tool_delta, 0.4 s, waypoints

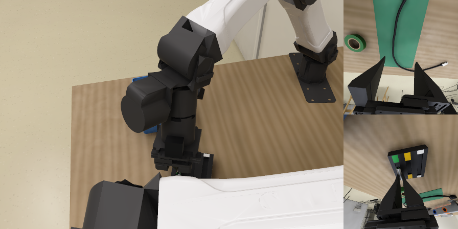R -6 560 416, -6 96 -26, 99 2 -16, 8. L -6 491 120, -2 100 0, 6 0 -100, 75. Camera 599, -3 71 70, 100 4 0

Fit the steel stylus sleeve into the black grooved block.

R505498506500500501498 L500500500
